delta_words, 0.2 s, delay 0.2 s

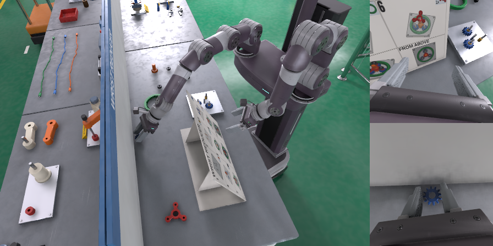R -268 940 695, -63 74 -23, -34 0 94, 40. L 178 862 703, -66 71 25, 35 -1 94, 94. Base. Camera 974, -3 77 63, 100 4 0

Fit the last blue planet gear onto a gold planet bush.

R right 42 up 45 away 37 tipaway 2 ccw 10 tipright 3 close 40 L right 0 tipaway 0 B500500500
